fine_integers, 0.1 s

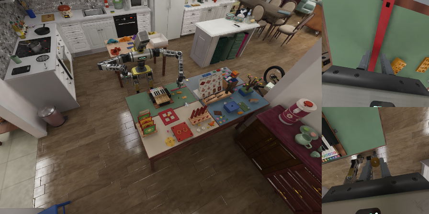R 350 -270 281, 0 0 -100, 0 -100 0, 25. L 415 429 32, 1 0 -100, 100 7 1, 31. Base. Camera 1614 -348 1407, -55 23 -80, 36 93 3
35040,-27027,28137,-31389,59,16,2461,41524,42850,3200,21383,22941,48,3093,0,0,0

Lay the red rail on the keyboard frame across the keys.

35039,-27017,28152,-31390,57,17,46,41522,42849,1800,21383,22939,82,3093,2,2,3
